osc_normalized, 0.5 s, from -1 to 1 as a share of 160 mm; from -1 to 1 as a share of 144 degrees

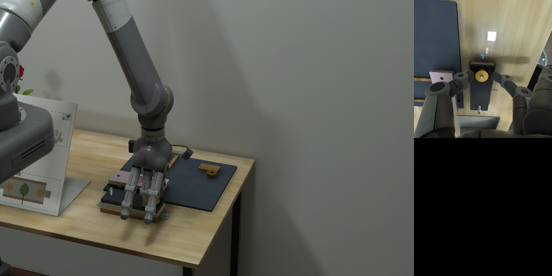R 451 -137 823, 0 0 -100, -98 -21 0, 38, tips 0 -32 176, 30 123 158, 0 29 178, -30 124 157. Camera -827 -979 1801, 78 42 -47, 48 -88 2

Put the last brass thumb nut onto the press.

[0.331, -0.064, 0.162, 0.000, -0.001, 0.143, 0.50, 0.000, 0.000, 0.000, 0.000, 0.003, -0.007, 0.000, 0.000, 0.000, 0.000, 0.000, 0.000]
